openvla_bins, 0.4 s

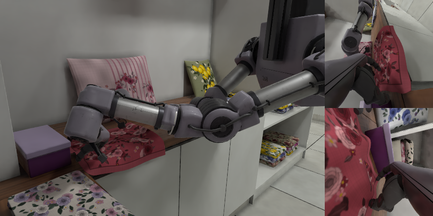R -323 108 899, -54 62 58, -70 5 -71, 35, tips 16 12 124, 23 80 126, 5 43 74, -11 40 66, -27 38 60. L -231 136 733, -54 63 56, -44 35 -83, 44, tips 15 -6 124, 24 -87 126, 5 -44 74, -11 -40 66, -27 -38 59. Base. Camera 376, 1 -96 -27

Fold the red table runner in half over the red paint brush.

124 125 125 132 134 124 155 127 120 128 129 139 128 128 128 128 128 128 128 128 128 128 132 128 130 127 136 131 164 128 134 128 128 122 128 128 128 128 128 128 128 128 128 128 128 128 128
